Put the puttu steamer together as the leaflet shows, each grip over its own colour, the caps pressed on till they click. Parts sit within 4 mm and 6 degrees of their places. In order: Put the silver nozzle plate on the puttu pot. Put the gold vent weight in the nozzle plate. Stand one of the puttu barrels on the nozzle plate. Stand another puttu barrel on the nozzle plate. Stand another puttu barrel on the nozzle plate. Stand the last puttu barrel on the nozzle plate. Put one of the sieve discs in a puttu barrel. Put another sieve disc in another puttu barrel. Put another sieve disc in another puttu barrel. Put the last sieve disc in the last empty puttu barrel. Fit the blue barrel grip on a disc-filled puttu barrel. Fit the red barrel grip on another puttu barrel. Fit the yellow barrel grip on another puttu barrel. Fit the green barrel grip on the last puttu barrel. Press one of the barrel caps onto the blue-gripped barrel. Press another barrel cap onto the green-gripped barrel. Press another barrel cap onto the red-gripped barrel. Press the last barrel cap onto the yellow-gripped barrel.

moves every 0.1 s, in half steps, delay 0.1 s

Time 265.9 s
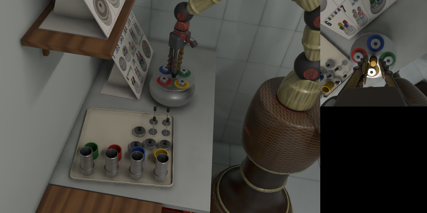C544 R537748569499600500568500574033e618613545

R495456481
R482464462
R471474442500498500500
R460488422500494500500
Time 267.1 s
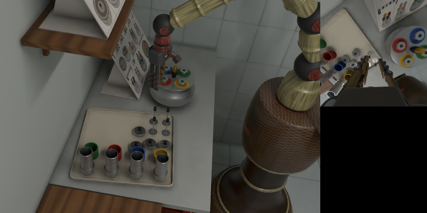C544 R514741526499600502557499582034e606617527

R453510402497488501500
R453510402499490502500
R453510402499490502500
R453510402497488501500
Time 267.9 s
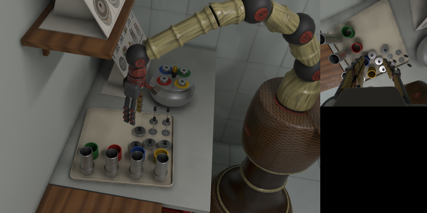C544 R493746482499600502543499590062e588635507

R454512403497490501500
R454510407497490501500
R458510416499492502500
R465508427
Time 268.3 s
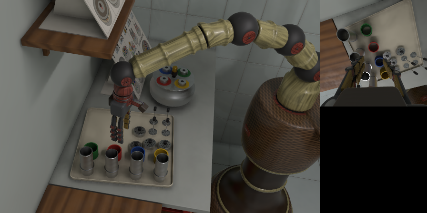C544 R483750461500600501536499593062e579651496

R474508444499498502500
R484504463
R493504480
R498500492
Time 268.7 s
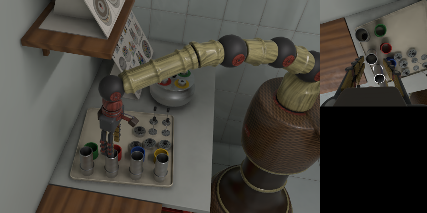C544 R476752448500600502534498594062e574666488

hold
hold
hold
hold
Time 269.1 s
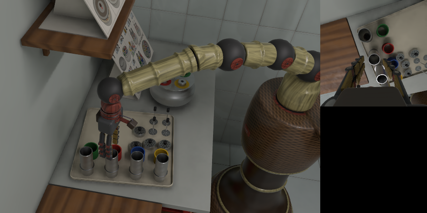C544 R476752447499600501534499594062e573668488

R504498505
R505498507
R507498508
hold
hold
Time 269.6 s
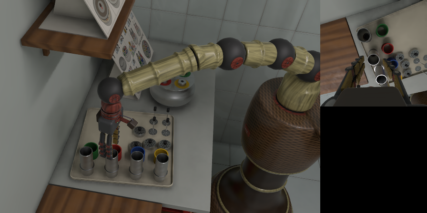C544 R476753447499600501534499594062e573667488

hold
R505502503497500501497
R507510504
R506522506
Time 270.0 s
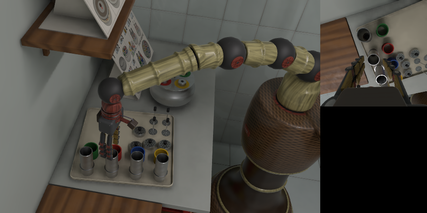C544 R476753447499600501534500594062e573667488

R507530504
R505536503
R503530502500500500494
R503522502
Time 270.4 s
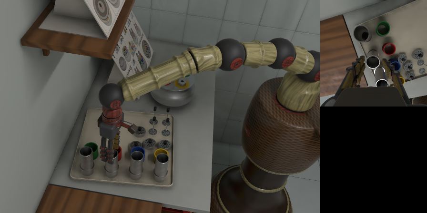C544 R476761448499600500534500594058e573668488

R505514503
hold
R504498505
hold
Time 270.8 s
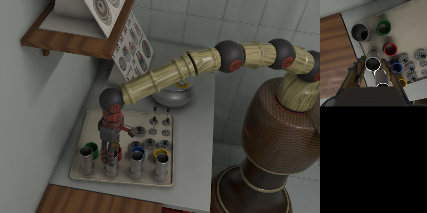C544 R477764448499600500534500594053e573670488

R503498502500500500460
R503496502500500500460
R503496502500500500460
hold
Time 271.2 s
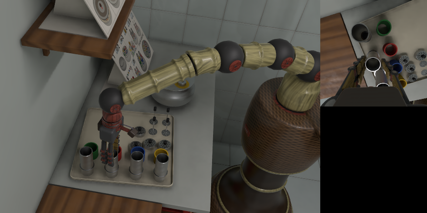C544 R476764447499600500534500594053e573671488

hold
R504496505499500502460
R504496505499500502460
R505496503500500500490
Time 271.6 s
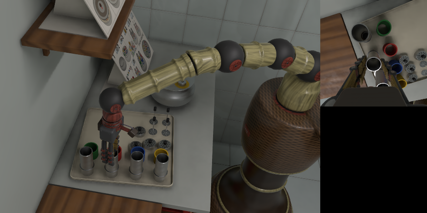C544 R476764448499600500534500594047e573670488

R503496502500500500490
R503496502498500499490
hold
hold
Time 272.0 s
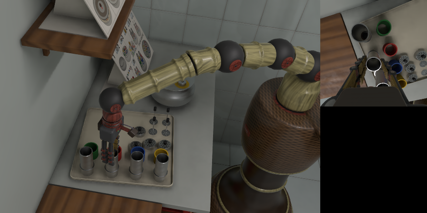C544 R477764448499600500534500594046e573670488

hold
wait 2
R503482502
R504466505
R505444507
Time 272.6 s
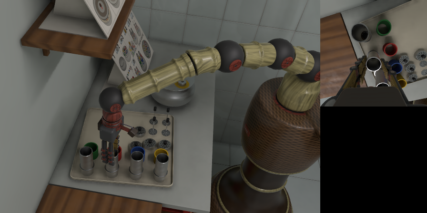C544 R477764448499600500534500594046e573670488

R508432514
R510432527
R516444541
R524458560
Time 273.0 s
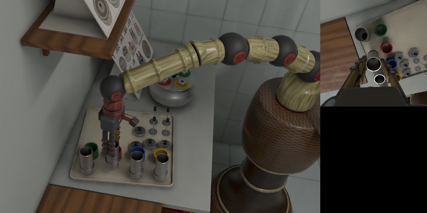C544 R477752450499600500534501594046e575662490

R528468576
R532470590
R536468599
R538468602
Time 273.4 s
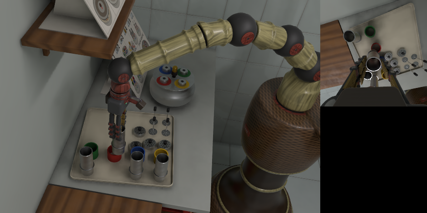C544 R482745465499600499534501594046e580647499

R538468602
R537468601
R537468601
R537470601
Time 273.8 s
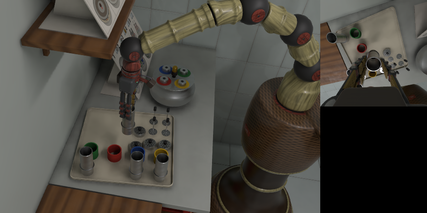C544 R489740483499600499534501594046e588634510

R538470602
R538472602
R540472603
R541474602
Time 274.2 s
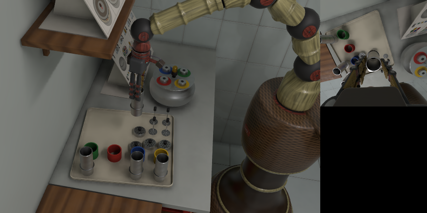C544 R497733507499600499534501594046e596624520

R541474602
R542476600
R544476601
R544476601
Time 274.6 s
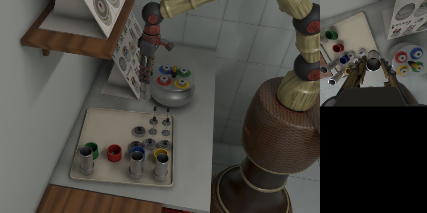C544 R506729529499600499534501594046e604618529

R544478601
R545480599
R545480599
R543478598
